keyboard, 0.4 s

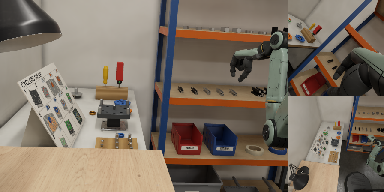R 431 220 1276, -5 93 38, -49 -35 80, 10, tips 19 35 149, 21 77 150, 8 52 90, -13 48 80. Base. Camera 487, 2 26 97, 100 -7 0

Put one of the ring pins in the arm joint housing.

B 92 0 0.0
